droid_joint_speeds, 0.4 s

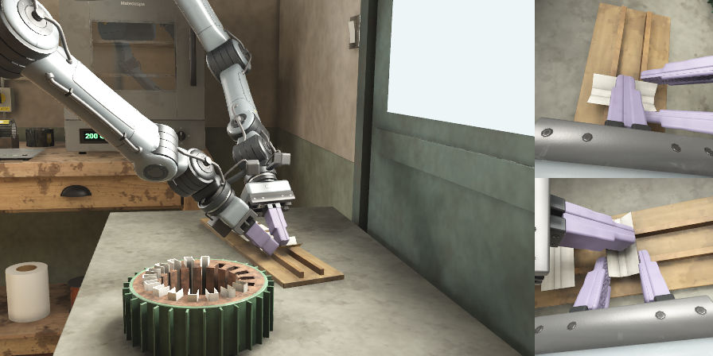R joints 28 31 -88 79 5 -19 -130, 436 -41 36, 51 49 -70, 69 -72 0, 37. L joints 28 22 -81 72 -1 -19 -136, 463 -16 41, 49 -51 -70, -73 -69 -1, 0. Torso joints 652. Base. Camera 785 -1033 353, -32 93 -18, 94 33 1

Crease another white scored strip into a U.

[0.00, 0.00, 0.00, 0.01, -0.01, -0.02, 0.00, 0.70, 0.00, 0.00, 0.00, 0.00, 0.00, 0.00, 0.00, 1.00, 0.000, 0.000, 0.000, 0.000]
